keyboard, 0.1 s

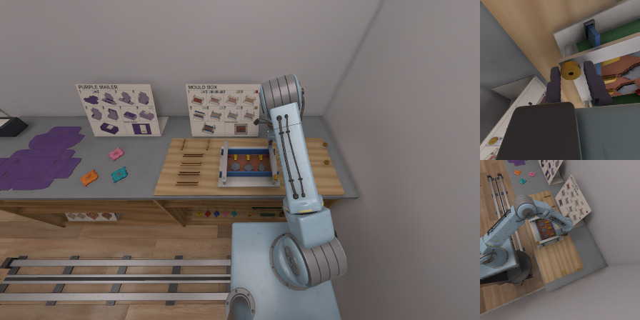R 171 649 622, 0 100 0, -16 0 -99, 33. Base. Head 0 54. Camera 741, 0 81 59, 100 0 0

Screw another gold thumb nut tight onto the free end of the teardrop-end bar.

> a4 s1 q12
